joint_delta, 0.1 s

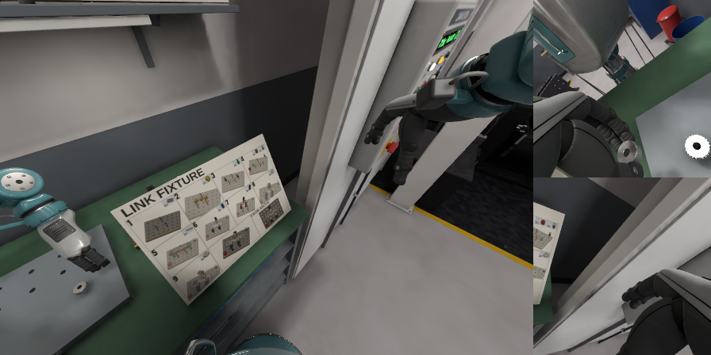R joints 89 48 -44 131 74 -115 68, 405 -208 358, 0 0 -100, 100 0 0, 96, tips 15 -12 123, 21 106 124, 4 106 125. L joints 57 86 -69 96 120 -87 -115, 301 438 96, 0 0 -100, 48 87 0, 21, tips 15 -28 124, 24 -65 125, 7 -65 125. Torso joints 357. Base. Camera 133 2 557, 72 2 -69, 3 -100 0

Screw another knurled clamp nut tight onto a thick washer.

L521485524478518508591485t501490497i499504499m500505498 B500500500
